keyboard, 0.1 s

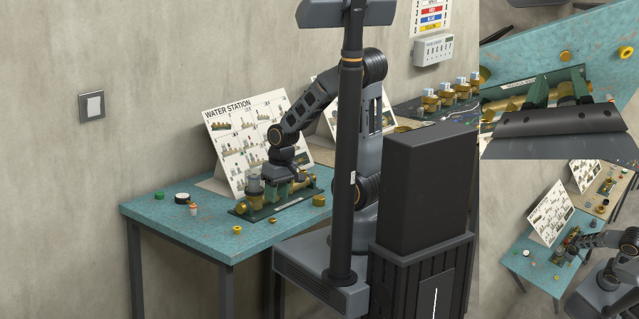R 108 802 1868, -9 100 0, -74 -6 -66, 41. Camera 885, 0 35 94, 100 0 0

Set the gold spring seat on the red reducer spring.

> a3 f11 s5 l1
